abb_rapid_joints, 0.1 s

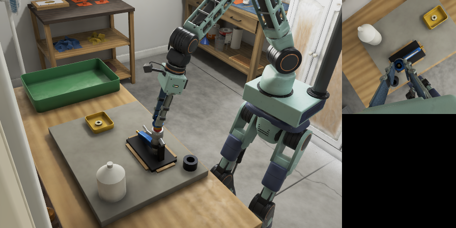R joints 33 26 30 100 -26 46 -144, 574 -111 1062, 22 -12 -97, -44 -90 1, 28. Torso joints 404. Base. Camera 1143 560 1698, -56 -60 -58, -75 66 4
MoveAbsJ [32.7,26.3,30.4,99.6,-26.0,46.0,-144.1], vmax, fine, tool0;
g_MoveTo 27.6;
Set_torso [404.5];
Set_base [0.0,0.0,0.0];

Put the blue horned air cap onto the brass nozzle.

MoveAbsJ [32.6,26.7,30.2,99.8,-26.3,45.6,-143.8], vmax, fine, tool0;
g_MoveTo 18.2;
Set_base [-0.1,0.1,0.0];
